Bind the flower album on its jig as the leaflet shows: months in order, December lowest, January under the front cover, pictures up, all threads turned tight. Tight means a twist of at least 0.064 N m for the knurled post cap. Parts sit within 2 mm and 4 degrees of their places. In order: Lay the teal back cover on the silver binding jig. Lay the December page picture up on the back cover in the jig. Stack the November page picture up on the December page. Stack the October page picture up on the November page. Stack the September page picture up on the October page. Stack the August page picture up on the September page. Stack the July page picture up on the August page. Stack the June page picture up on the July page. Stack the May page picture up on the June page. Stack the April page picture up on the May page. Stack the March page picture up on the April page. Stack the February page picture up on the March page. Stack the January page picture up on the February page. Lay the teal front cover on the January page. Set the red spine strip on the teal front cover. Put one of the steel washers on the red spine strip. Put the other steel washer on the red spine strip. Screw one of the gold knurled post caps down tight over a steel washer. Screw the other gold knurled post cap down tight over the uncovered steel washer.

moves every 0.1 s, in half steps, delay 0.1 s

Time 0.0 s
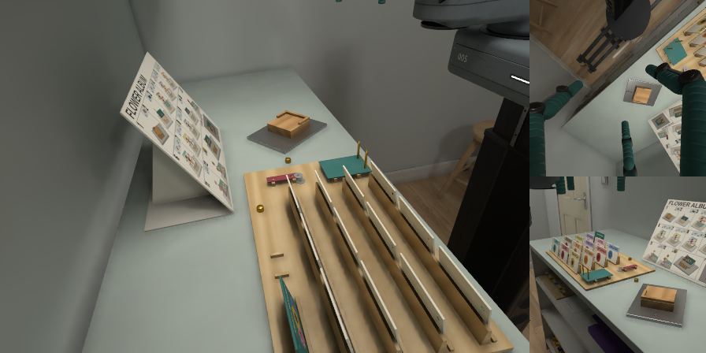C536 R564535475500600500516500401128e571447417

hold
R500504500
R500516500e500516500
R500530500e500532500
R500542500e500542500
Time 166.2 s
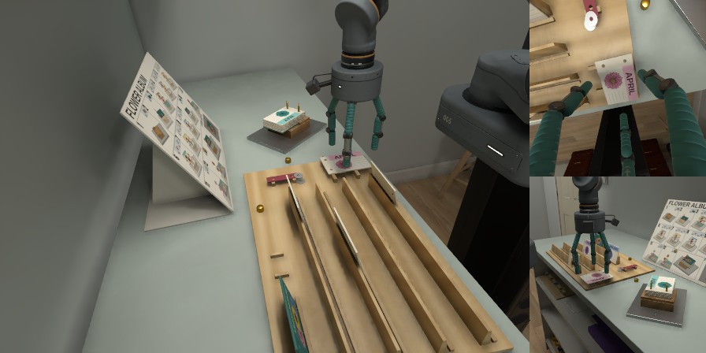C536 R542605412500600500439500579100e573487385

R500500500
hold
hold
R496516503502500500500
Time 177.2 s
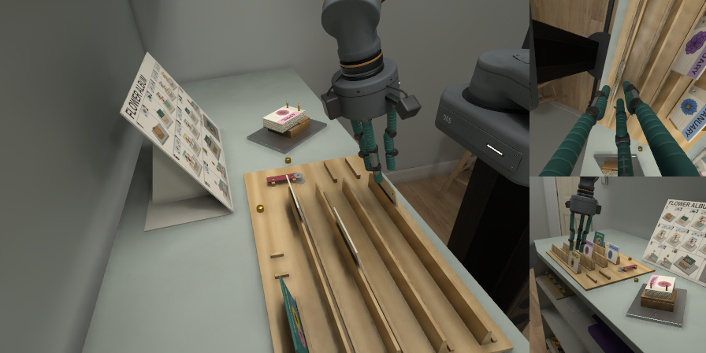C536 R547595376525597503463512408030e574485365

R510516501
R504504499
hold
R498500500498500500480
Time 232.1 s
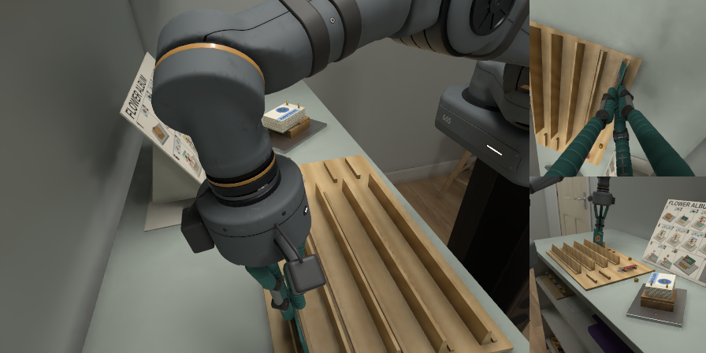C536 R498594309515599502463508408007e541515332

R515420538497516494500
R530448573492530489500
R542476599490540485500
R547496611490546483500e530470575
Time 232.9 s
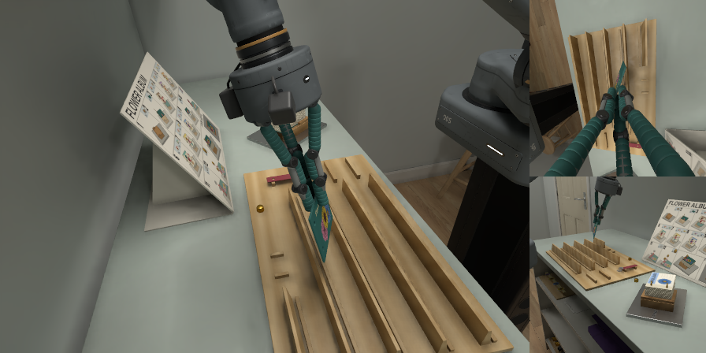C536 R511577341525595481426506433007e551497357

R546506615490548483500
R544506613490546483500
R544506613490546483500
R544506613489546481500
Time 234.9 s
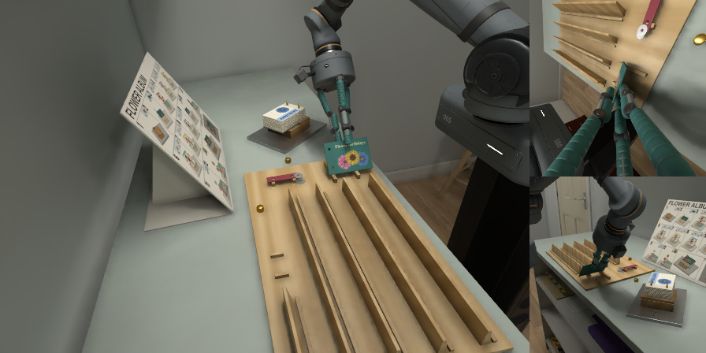C536 R539599414509577436409532526014e557508419

R496532529
R494536529500500500518
R494530529
R496518531500500502528
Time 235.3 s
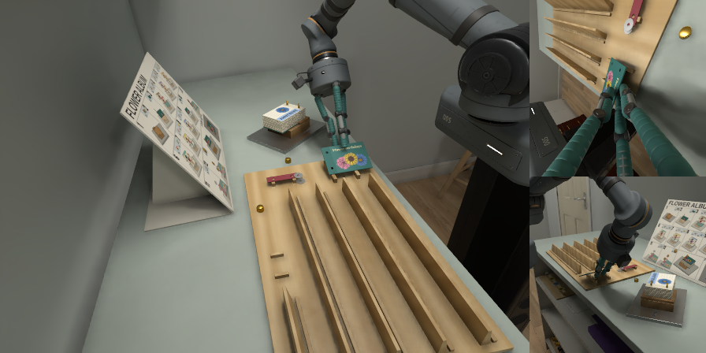C536 R538607421509576436409533526020e554516426

R497490525
R498466514504502499525
R500464500512508498500
R505478489520514497518
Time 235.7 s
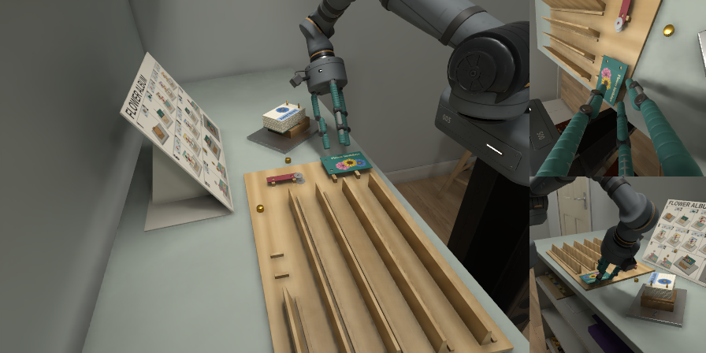C536 R538603426508578437409532528054e556512426

R507490477530522496500
R508500471540528495519
R510502468544530496500e554432404
R510502470544530496518e544426407
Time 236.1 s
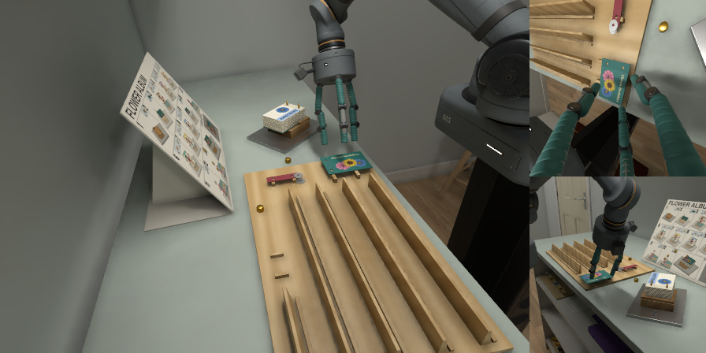C536 R539602420502591457417525550077e566500407

R508502473542530494500e535436413
R508502473542530494517e529446415
R508502473540526495500e520456423
R509504477534522495500e512468438
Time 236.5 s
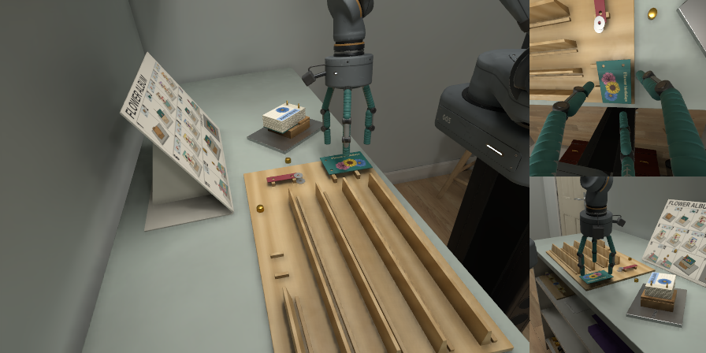C536 R541602415499599484431511571096e572490393

R504514487520514497500e502490469
R499518496
R500514502
hold
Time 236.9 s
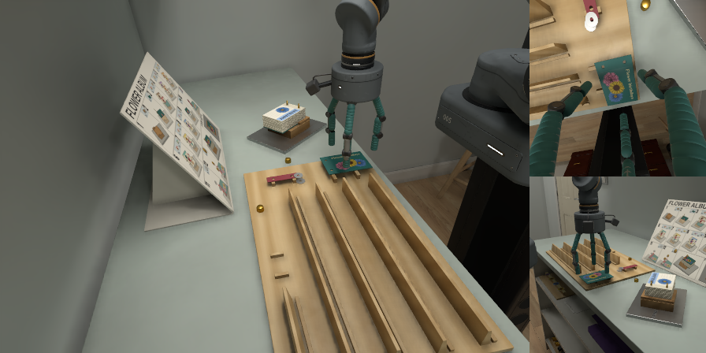C536 R542605411500600500439499579100e573487385

hold
hold
hold
R498516502
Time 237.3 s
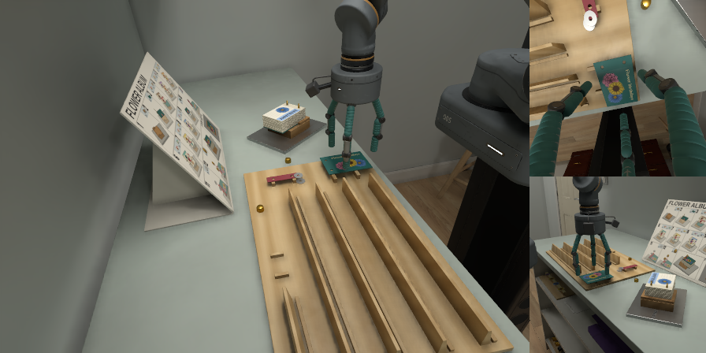C536 R542605412500600500439500579100e573487386

R496530503500500500495
R494530501
R494524499
R496512501
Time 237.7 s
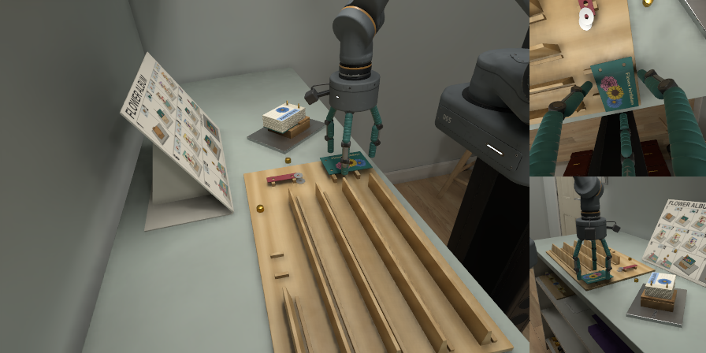C536 R541611412500600500439500579095e569490388

R498504500
hold
R500500500500500500481
hold
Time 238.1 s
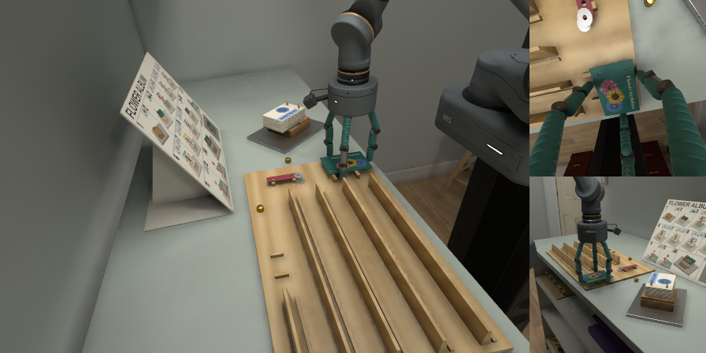C536 R540612412500600500439500579095e569491388

hold
hold
hold
hold
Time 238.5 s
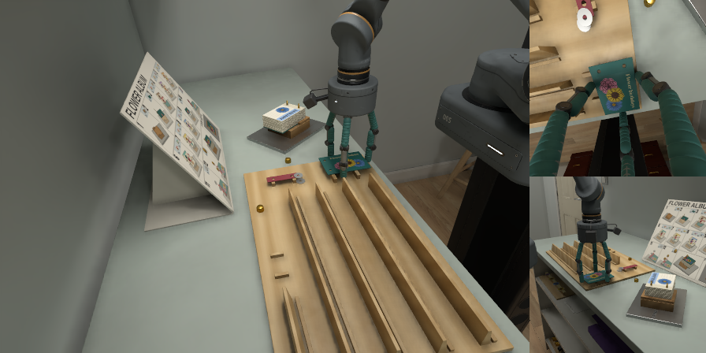C536 R540612412500600500439500579088e569490388

hold
hold
R500482500
R500462500
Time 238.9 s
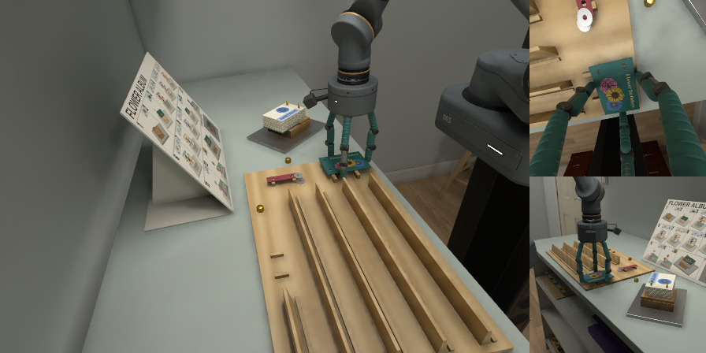C536 R541612412500600500439500579087e569490388

R502438500
R502422500
R500416498
R500420498
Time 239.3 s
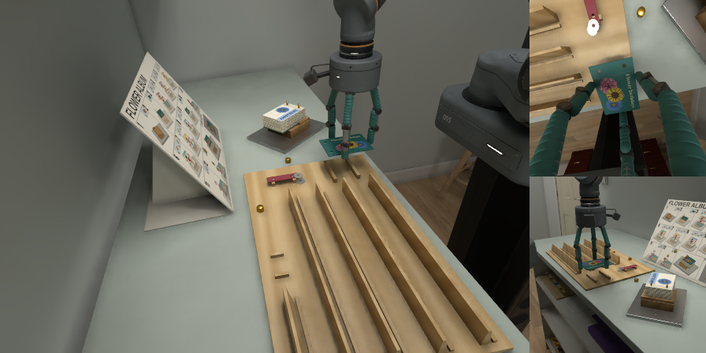C536 R541597412499600500439499579087e574484383

R500436500
R500456500
R498478500
hold
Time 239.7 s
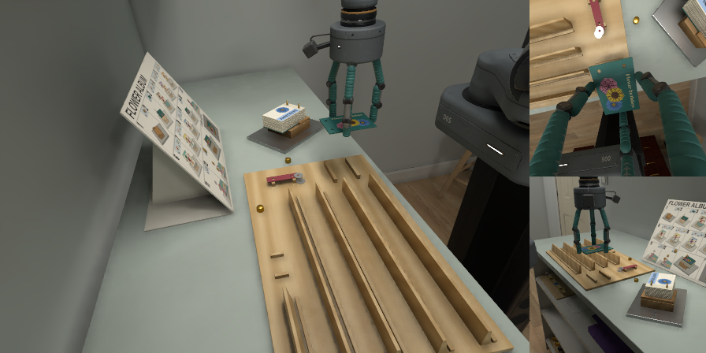C536 R541584412500600500439500579087e580479378

hold
hold
R495500509500480500500
R487500520500458500500
